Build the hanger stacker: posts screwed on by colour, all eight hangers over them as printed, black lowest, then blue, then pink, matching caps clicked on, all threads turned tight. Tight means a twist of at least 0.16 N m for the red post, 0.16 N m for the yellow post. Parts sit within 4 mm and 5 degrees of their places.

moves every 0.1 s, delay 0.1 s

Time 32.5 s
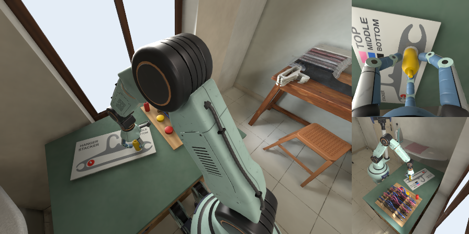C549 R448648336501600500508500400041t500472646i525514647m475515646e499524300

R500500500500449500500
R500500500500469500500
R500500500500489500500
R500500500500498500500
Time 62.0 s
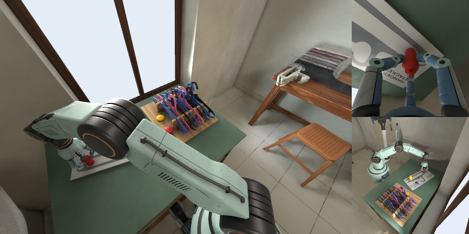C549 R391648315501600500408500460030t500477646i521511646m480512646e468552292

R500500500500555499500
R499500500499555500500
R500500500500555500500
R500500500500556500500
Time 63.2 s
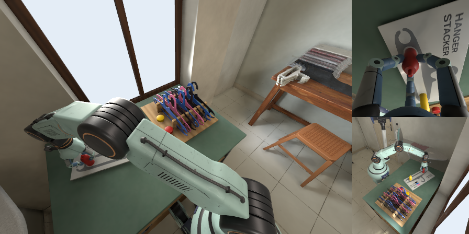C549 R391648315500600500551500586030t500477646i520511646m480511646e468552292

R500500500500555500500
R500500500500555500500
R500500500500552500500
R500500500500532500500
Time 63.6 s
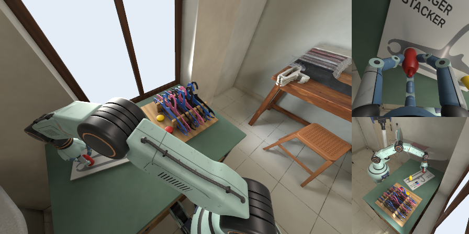C549 R391648315500600500598500520030t500477646i520511646m479511646e468551292

R500500500500512500500
Rt500509496i488496495m512493494
Rt500507497i491497497m510495496
Rt500506498i493498498m507496497
R500500500500498500500t500502499i497499499m503498499
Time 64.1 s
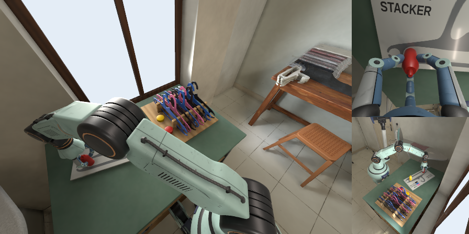C549 R390648315500600500600500492031t500477646i520511646m479511646e468552292

R500500500500496500500t500499500i501500500m499500500
R500500500500494500500t500497500i503501500m498501500
R500500500500489500500t500497500i503501500m498502500
R500500500500472500500
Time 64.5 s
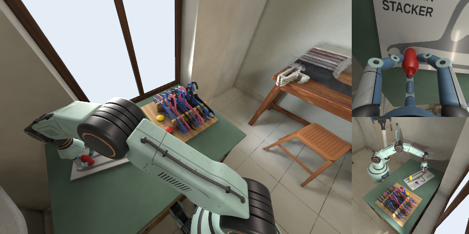C549 R390648315500600500600500497035t500475646i522512646m477512646e468552292

R500500500500455500500m498501500
R500500500500447500500t500499500i501501500m498501500
R500500500500445500500t500499500m499501500
R500500500500445500500t500499500i501501500
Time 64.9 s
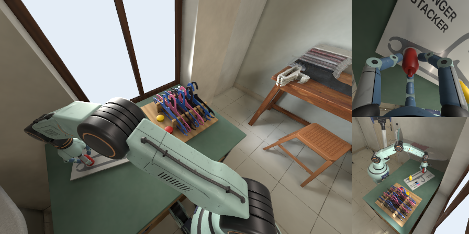C549 R390648315500600500585500553039t500473646i524513646m476513646e468552292

R500500500500445500500
R500500500500445500500
R500500500500446500500t500499500
R500500500500445500500
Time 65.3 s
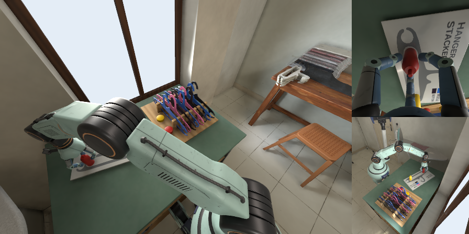C549 R391648315500600500518500598041t500472646i525514646m475514646e468552292

R500500500500445500500
R500500500500445500500
R500500500500445500500
R500500500500445500500
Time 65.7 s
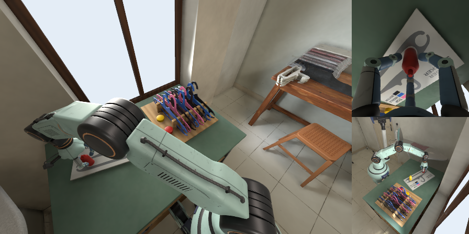C549 R391648315500600499440501580041t500471646i525514646m475514646e468552292

R500500500500444500500
R500500500500445500500
R500500500500445500500
R500500500500446500500
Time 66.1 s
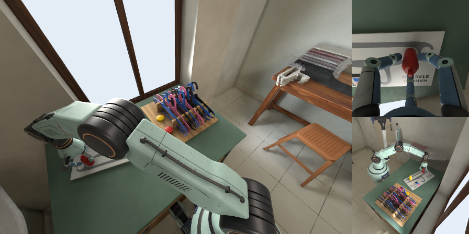C549 R391648315501600499400501509041t500471646i525514646m475514646e468552292

R500500500500445500500
R500500500500445500500
R500500500500445500500
R500500500500445500500
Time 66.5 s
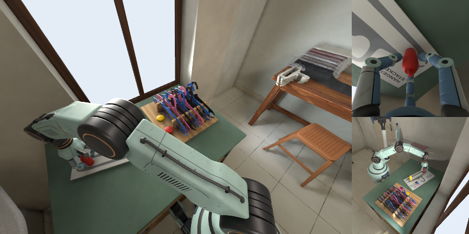C549 R390648315501600499426500433041t500471646i525514646m475514646e468552292

R500500500501446500500
R500500500501445500500
R500500500500446500500
R500500500500446500500
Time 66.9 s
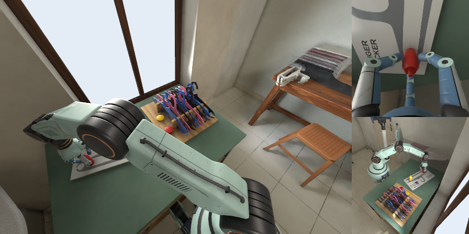C549 R390648315501600501500501400041t500471646i525514646m475514646e468552292

R500500500500445500500
R500500500500444500500
R500500500500448501500
R500500500500469501500
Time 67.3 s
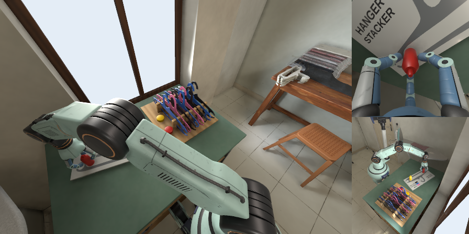C549 R390648315501600501574500432041t500471646i525514646m475514646e468552292

R500500500500489500500
R500500500
hold
R500500500500501500500t500504500i496498500m504498500
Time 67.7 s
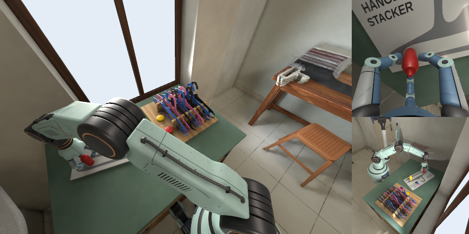C549 R391648315500600500590500456041t500471646i525514646m475514646e468552292

R500500500500502500500
R500500500500503500500t500504500i496498500m504498500
R500500500500504500500t500504500i496498500m504498500
R500500500500507500500t500504500i500501500m499500500
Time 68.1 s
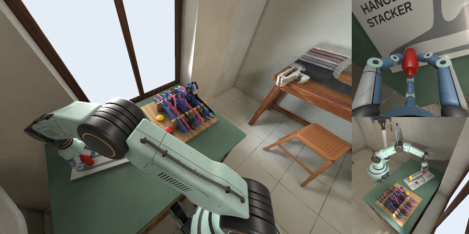C549 R391648315500600500589500454035t500475646i522512646m478513647e468552292

R500500500500525500500t500501500i497499499m503498499
R500500500500544500500t500505498i491495496m509494496
R500500500500553500500t500510495i485492493m515491493
R500500500500555500500t500511495i485492493m515490492
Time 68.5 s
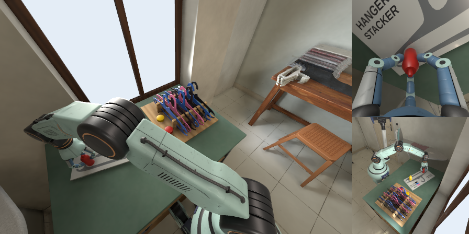C549 R391648315500600500566500425032t500476647i521511646m479513647e468552292

R500500500500555500500i485493493
R500499500500555500500
R500499500500556500500
R500499500499556500500
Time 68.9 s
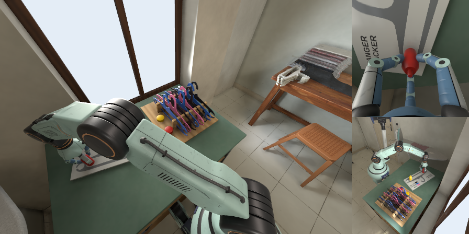C549 R391648315501600500489501401030t500477646i520511646m480512646e468552292

R500499500499555500500
R500499501500556500500
R500499500500555500500
R500499500500556500500
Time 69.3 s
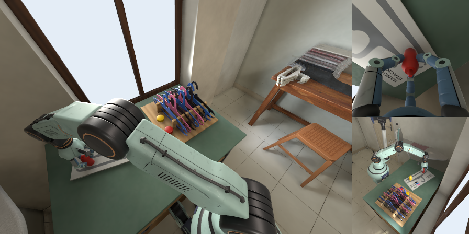C549 R391648315501600500419500442030t500477646i521511646m480512646e468552292

R500499501500555500500
R500499500500556500500i484494494
R500500500499555500500
R500500500499555500500
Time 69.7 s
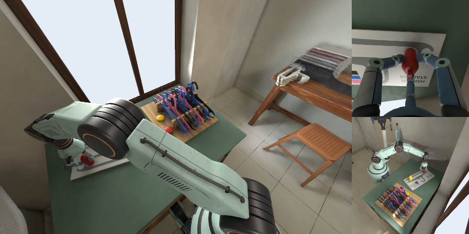C549 R391648315501600500402501522030t500477646i521510646m480512646e468552292

R500499500500555500500
R500500500500555500500
R500500500500556500500
R500499500500555500500
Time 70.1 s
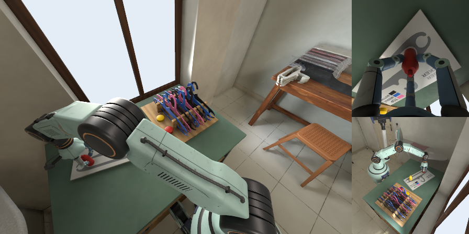C549 R390648315500600499451501587030t500477646i520511646m480512646e468552292

R500499500500556500500i485495493m513490493
R500500500500555500500
R500500500500555500500
R501499500499555500500
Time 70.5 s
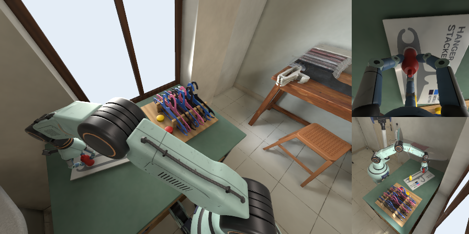C549 R390648315500600500531500595030t500477646i520511646m479511646e468552292

R501499500499556500500
R500500500500556500500
R500500499500555500500
R500499499500551500500
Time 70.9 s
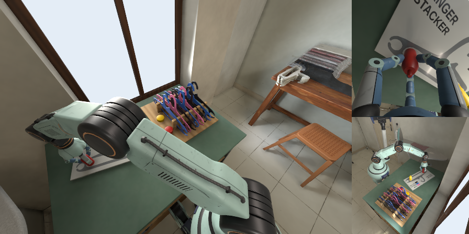C549 R390649315500600500592500540030t500477646i519511646m479511646e468552292

R500499500500533500500
hold
hold
Ri486494494m515491494
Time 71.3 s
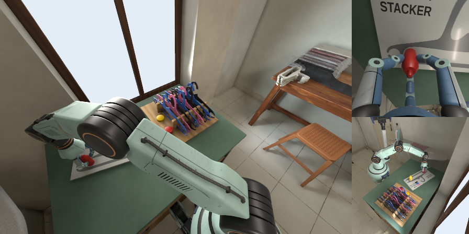C549 R391649315500600500600500492030t500477646i519511646m479511646e468551292

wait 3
R500499499
hold
hold
R500499500500499500500t500505498i493496497m508496497
R500499500500497500500t500499500i499500500m500499500
R500499499500494500500t500498500i502501500m498501500
